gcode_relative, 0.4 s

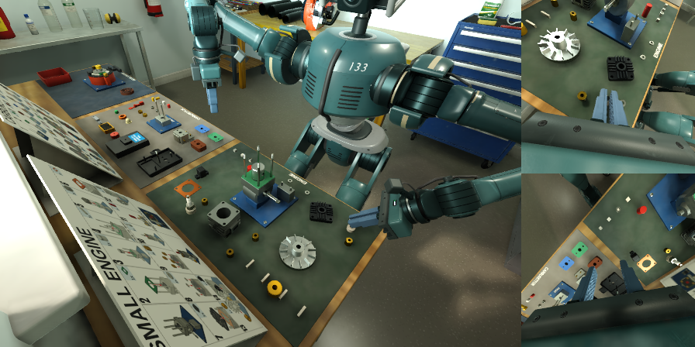R 373 -232 187, 0 1 -100, 53 85 1, 42. L 345 240 37, 22 -67 -71, -95 -32 0, 6. Base. Camera 791 319 528, -56 -49 -67, -67 74 2

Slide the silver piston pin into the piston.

T2 G91 G1 X1.5 Y-1.6 Z28.9 A-0.7 B3.4 C3.0 S0.1
